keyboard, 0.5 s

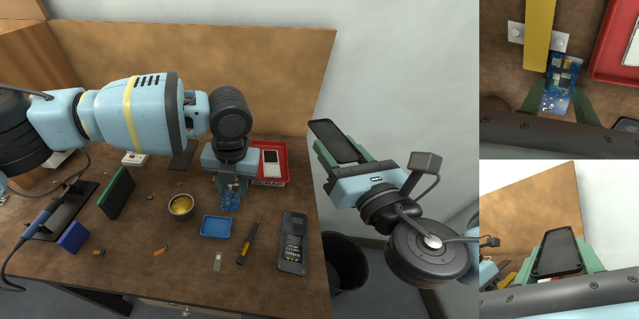R 181 265 304, -21 -1 98, 98 1 21, 52. L -18 399 297, 0 100 0, 99 0 -16, 43. Base. Head 8 45. Camera 411, 0 71 71, 100 0 0

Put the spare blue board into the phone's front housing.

R> x10 L> r92 x4
